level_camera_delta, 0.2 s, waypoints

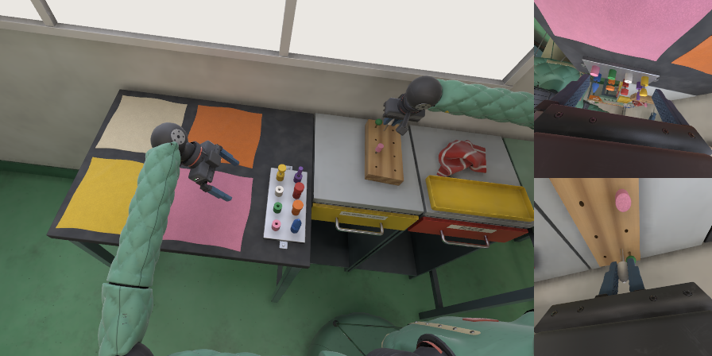R 476 738 679, 5 94 34, -99 0 12, 17. L -50 747 434, 70 70 -9, 13 0 99, 110. Base. Camera 1709, 6 86 51, 100 -7 0

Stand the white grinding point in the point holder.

R421494450500500500495 L500500500500499501500 B500500500
